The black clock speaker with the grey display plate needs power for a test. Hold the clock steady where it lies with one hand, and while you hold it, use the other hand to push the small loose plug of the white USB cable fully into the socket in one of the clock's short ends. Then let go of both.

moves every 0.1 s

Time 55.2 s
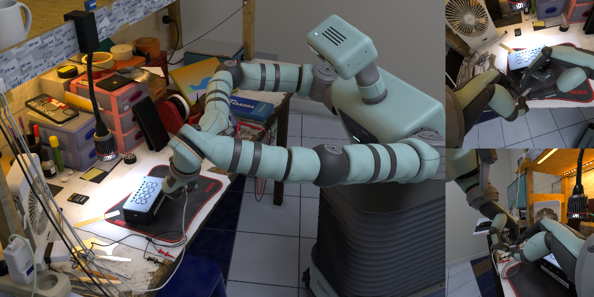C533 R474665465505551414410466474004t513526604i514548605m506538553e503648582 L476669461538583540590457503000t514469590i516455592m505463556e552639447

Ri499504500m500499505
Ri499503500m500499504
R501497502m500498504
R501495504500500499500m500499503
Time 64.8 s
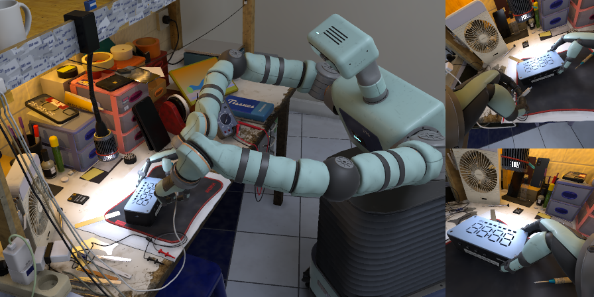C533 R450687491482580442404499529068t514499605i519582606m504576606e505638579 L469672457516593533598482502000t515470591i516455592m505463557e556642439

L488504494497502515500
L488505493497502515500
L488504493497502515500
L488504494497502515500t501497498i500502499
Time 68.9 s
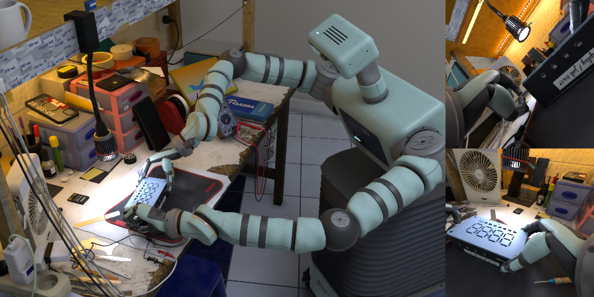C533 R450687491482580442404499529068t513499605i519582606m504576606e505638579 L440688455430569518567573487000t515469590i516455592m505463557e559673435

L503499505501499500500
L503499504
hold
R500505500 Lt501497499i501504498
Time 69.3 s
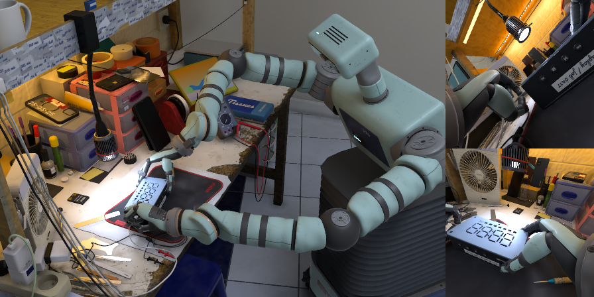C533 R450686491482580442404499529068t513499605i519582607m504576606e505638579 L440688455429568518567573488000t514469590i516455592m505463557e559673434

Lm500500499
Lt501496498i501505497m500500498
Lt501494498i501506497
L503499504t502491496i502509495m500500498
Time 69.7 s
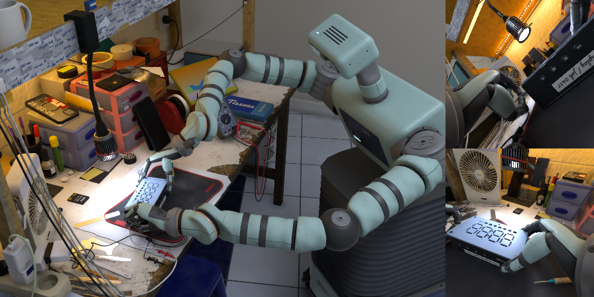C533 R450686491482580442404499529068t513499605i519582607m504576606e505638579 L440688455429568518567573488000t514469590i516455592m505463555e559673434

L503499504501499499500m500499498e500505502
L503500505501498499500e500508503
L503500505501498500500i502509494e500510504
L502499505501499500500m500500499e499509505
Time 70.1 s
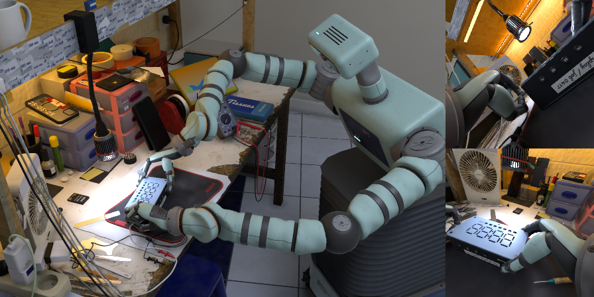C533 R450686491482580442404499529067t512499605i519581607m504576606e505637580 L441688456429569517568572491000t514468590i516455592m505462553e560676434

L502499505501499500500e499506505
Rt503544496i497470500m501488499 Le499504504
hold
hold
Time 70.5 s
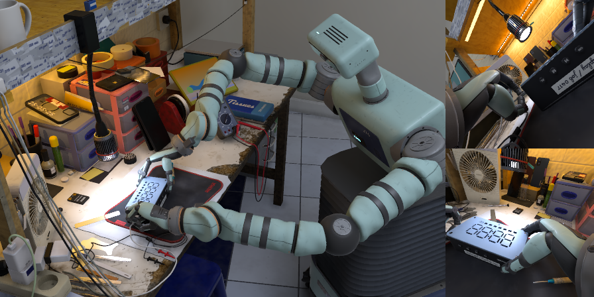C533 R451686492482580442404499529068t512499605i518582606m504576606e505637580 L441688456429569517568573492000t514468590i516455592m505462553e560678435

hold
L501500504501500500500
Rt505544497 L502500504501499500500
R499506497 L502499504502498499500
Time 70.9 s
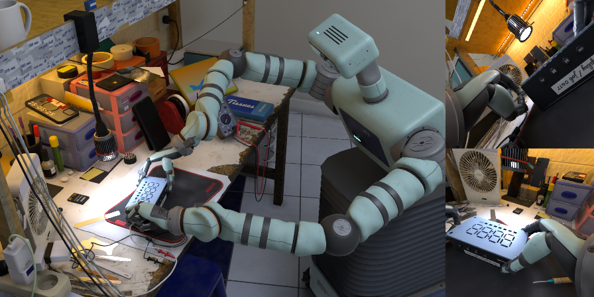C533 R451686492482580442404499529068t512498605i518582606m504576606e505637580 L441688456429568517568573493000t514468590i516455592m505462553e560679435

L501500504502498499500
Rt503547495i499471500m500490498
R500506496 L502500504501499500500
hold
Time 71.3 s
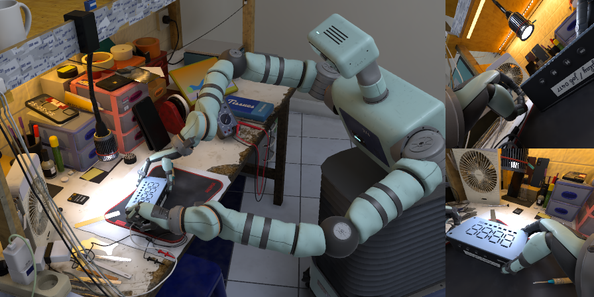C533 R450686492482580442404499529068t511498605i518581607m504576605e505638579 L441688456429569517569572497000t513467590i516455592m505462553e560681436

hold
hold
L501499505500500500500t504488494i503514491
L501499506501499500500t505486492i504516488
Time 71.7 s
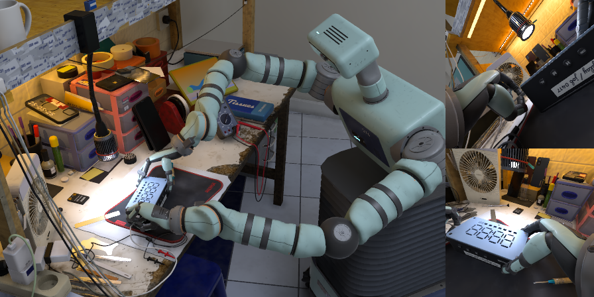C533 R450686491482580442404499529068t510498605i518581607m504576605e505638580 L441688456429569517569572497000t513467589i516455592m505462553e560682437

Lt505486492
L501500506500499500500t505486492
L502499507i504516488
hold
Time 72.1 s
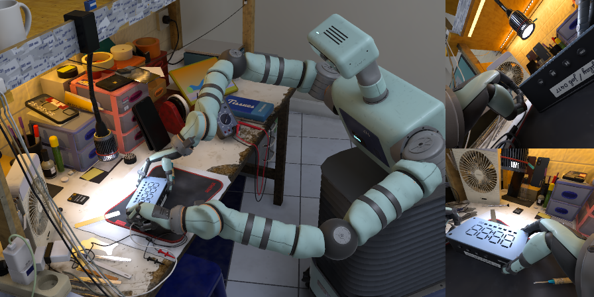C533 R450686492482580442404500529068t510498605i518581607m504576605e505638580 L442688456429569516570572499000t513465588i516456592m505462553e561684438

hold
L501498506500500500500
hold
hold
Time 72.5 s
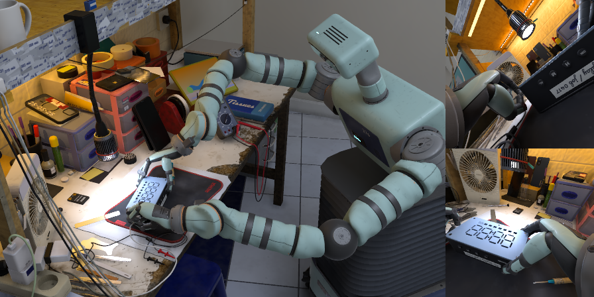C533 R450686492482580442404500529068t510499605i518581607m504576605e505638580 L442688456429569516570572500000t513465588i516456592m505462553e561684438

L501498505498501501500t505491496i503514490
L501498503497502501500t505493497i503512491
L501497502496502501500t505494498i503511492
L500497501496502501500t504495499i502510493
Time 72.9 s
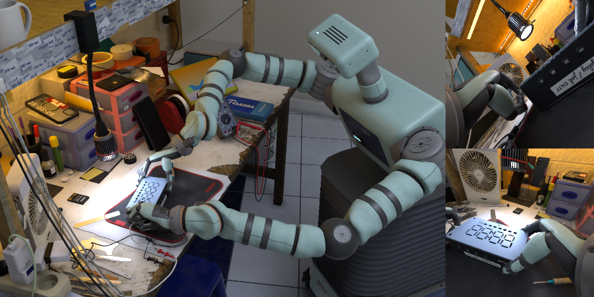C533 R450686492482579442404500529067t510499605i518581607m504576605e505638580 L441688456429569515569572495000t514466589i516456592m505462553e561682437

hold
R500506497 Lt504494498i502509494
hold
Lt503494497
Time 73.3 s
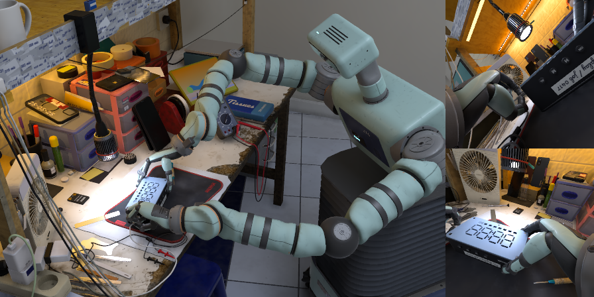C533 R450686491482580442404500529067t510499605i518581607m504576605e505638579 L441688456429569515568573494000t514468590i516456592m505462553e560681436

Li502508495
Lt504495498
Li502507495
L501499502t503496499i501506496
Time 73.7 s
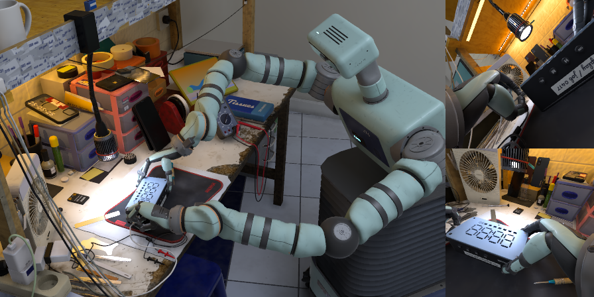C533 R450686491482580442404500529067t510499605i519581607m504576605e505638579 L441688456429569515569573494000t514468590i516456592m505462553e560681436

L501499502t502497499
L501499502m500500501
L501499501499500499500i501504497
L501499501499500496500t502497499m500501502
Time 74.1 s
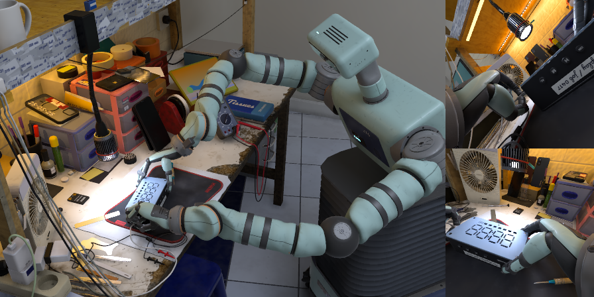C533 R450686491482580442404499529067t511499605i519581607m504576605e505638579 L441688455429569515569572493000t514469591i516456592m505462553e560680436

L501499501499500492500i501504498
L501499502498501491500m500500502
L501499502498501491500m500500502
L501499502498500490500t501498499
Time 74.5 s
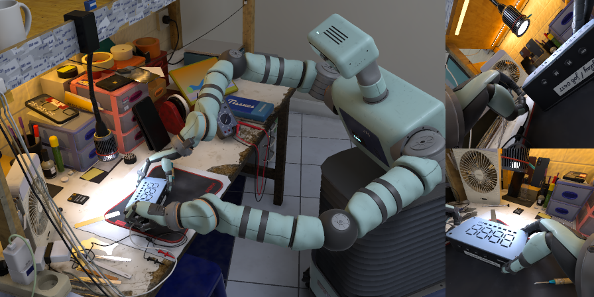C533 R450686491482580442404499529067t511499605i519581607m504576605e505638579 L441688455438578513577563491000t515469591i516455592m505463555e559674436

L501499502498500491500
L502499502498500494500m500500501
hold
hold
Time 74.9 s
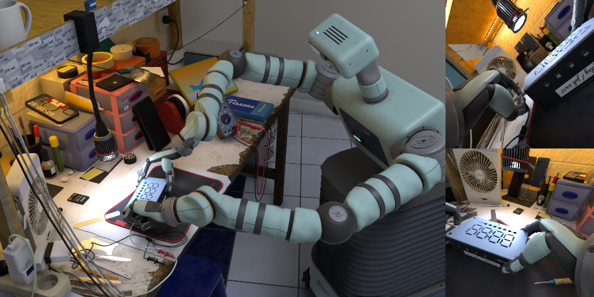C533 R450686491482580442404499529067t511499605i519581607m504576605e505638579 L442688455445583511583556490000t515469591i516455593m505463557e557671437

hold
L501499502i500504498
L500499501i500503498m500500501
Lt501498499
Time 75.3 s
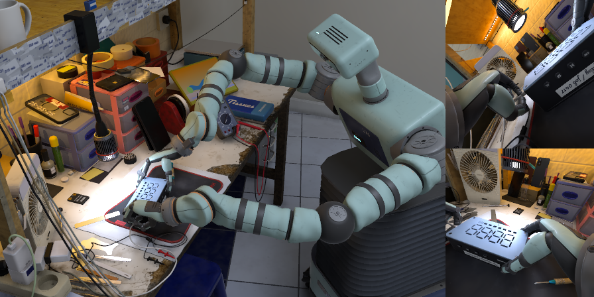C533 R450686491482580442404499529067t511499605i519581607m504576605e505638579 L441688455446583511583555490000t515469591i516455593m505463557e557671437

hold
Lm500500501
hold
Lm500500502
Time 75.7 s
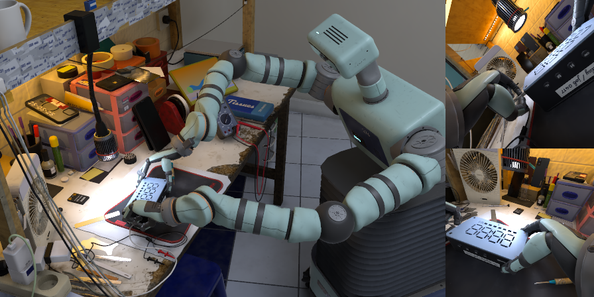C533 R450686491482580442404499529067t511499605i519581607m504576605e505638579 L441688455446583511583555490000t514469591i516455592m506463558e557671437

Rt502546495i498471500
hold
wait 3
L501500501500500497500
L501500501499500493500
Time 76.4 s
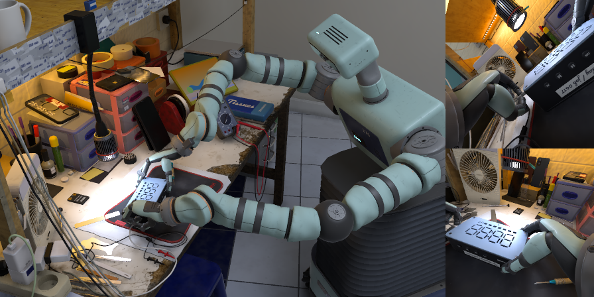C533 R450686491482580442404499529067t511499605i520581607m504576605e505638579 L441688455448585511584553490000t515469591i516455592m506463559e556670438

L501499501498500492500
L501499501498500492500
L501499501498499492500
L501499501498499492500
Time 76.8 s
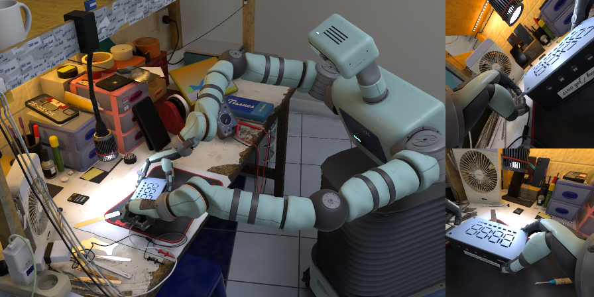C533 R450686491482580442404499529067t511499605i520581607m504576605e505638579 L441688455459591509590542489000t515469591i516455592m506463559e554666442

L501499501497500492500
L501499501497500492500
L501499501498499492500
L502499501498499493500
